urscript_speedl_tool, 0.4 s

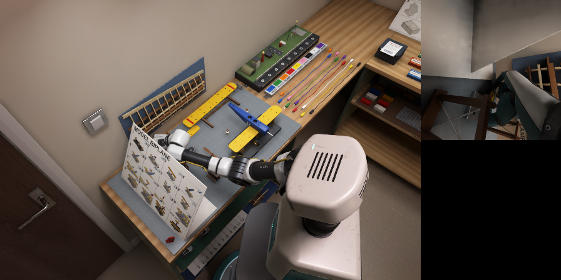R -282 1210 797, -5 85 53, -99 0 -10, 27, tips 16 18 107, 16 76 108, 6 44 74, -10 40 66, -21 39 60. Base. Camera 2071, -3 82 57, 100 4 0

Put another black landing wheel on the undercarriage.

speedl(in_tool([0.000, 0.001, 0.002, 0.00, 0.00, 0.00]), a=5)
rq_move(210)
set_thumb([-0.003, -0.010, -0.001])
set_index([-0.002, 0.009, -0.002])
set_middle([0.000, 0.000, -0.008])
set_ring([0.000, 0.000, -0.008])
set_little([0.002, 0.000, -0.008])
set_base([0.000, 0.000, 0.000])
